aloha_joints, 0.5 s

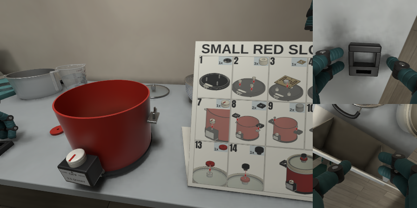R joints 87 87 -58 99 103 -101 107, 441 -374 302, 0 0 -100, 31 -95 0, 40, tips 0 -29 146, 12 28 147, -12 28 147. L joints 91 72 -109 87 -77 54 -157, 480 384 27, -1 -1 -100, -100 8 1, 64, tips 0 42 146, 12 -39 147, -12 -39 147. Torso joints 474. Base. Head -8 29. Camera 198 -12 273, 87 -12 -48, -14 -99 0
[1.581, 1.259, -1.908, 1.517, -1.339, 0.939, -2.737, 0.51, 0.000, 0.042, 0.146, 0.012, -0.039, 0.147, -0.012, -0.039, 0.147, 1.518, 1.523, -1.014, 1.733, 1.804, -1.761, 1.865, 0.32, 0.000, -0.029, 0.146, 0.012, 0.028, 0.147, -0.012, 0.028, 0.147, 0.474, 0.000, 0.000, 0.000, -0.138, 0.505]

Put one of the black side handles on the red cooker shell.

[1.562, 1.245, -1.912, 1.511, -1.361, 0.913, -2.723, 0.51, 0.000, 0.041, 0.145, 0.012, -0.040, 0.147, -0.012, -0.041, 0.146, 1.519, 1.522, -1.014, 1.732, 1.804, -1.762, 1.865, 0.32, 0.000, -0.029, 0.145, 0.012, 0.028, 0.147, -0.012, 0.028, 0.147, 0.474, 0.000, 0.000, 0.000, -0.137, 0.505]
